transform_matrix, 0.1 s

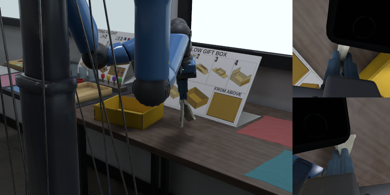R 372 -96 165, 18 3 -98, 65 -76 10, 3. L 440 -39 166, -5 -18 -98, -64 76 -10, 10. Base. Camera -687 -894 553, 70 65 -29, 68 -73 1
right matrix: 0.742 0.646 0.180 0.372 0.652 -0.757 0.029 -0.096 0.155 0.096 -0.983 0.165; gripper: 0.003
left matrix: -0.767 -0.640 -0.053 0.440 -0.623 0.761 -0.179 -0.039 0.154 -0.104 -0.982 0.166; gripper: 0.010
base: 0.000 0.000 0.000

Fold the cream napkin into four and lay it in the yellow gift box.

right matrix: 0.629 0.749 0.208 0.376 0.761 -0.648 0.031 -0.078 0.158 0.139 -0.978 0.174; gripper: 0.005
left matrix: -0.671 -0.742 0.004 0.434 -0.725 0.655 -0.213 -0.011 0.155 -0.146 -0.977 0.174; gripper: 0.008
